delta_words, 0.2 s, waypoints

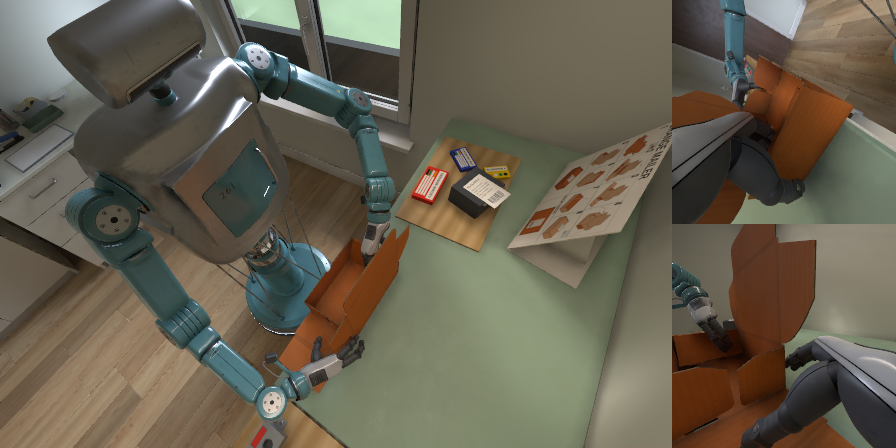R -118 851 169, 23 64 73, 95 -30 -5, 96, tips 23 -11 123, 21 98 126, 4 107 126. L 16 839 393, 35 91 -24, 58 0 81, 42, tips 15 -22 124, 21 -80 126, 4 -76 126. Base. Camera 1638, -12 84 53, 99 15 0

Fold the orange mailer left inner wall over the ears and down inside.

R down 7 away 3 tipright 2 close 13t484506500i500495501m500500500 L down 5 tipnear 1 tipright 1 open 3t500505501i500505500m500499500
